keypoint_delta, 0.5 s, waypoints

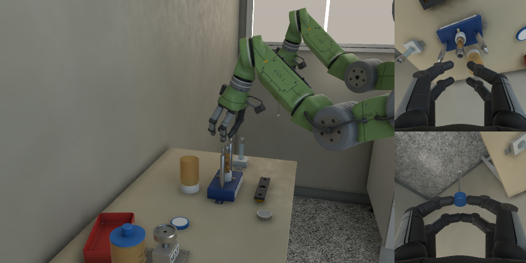R 302 269 1385, -20 94 28, -82 0 -57, 17, tips 18 -16 131, 18 17 131, -18 5 130, -18 -6 130. L 73 338 1021, -28 94 20, -58 0 -81, 24, tips 19 20 147, 18 -20 146, -18 -20 147, -18 20 147. Base. Camera 519, 0 31 95, 100 0 0

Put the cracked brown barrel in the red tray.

R500500500489499491513499508t500514491i501477484m500479485r500520485 L501531500502501504497501497t500500500i500500500m500500500r500500500 B500500500
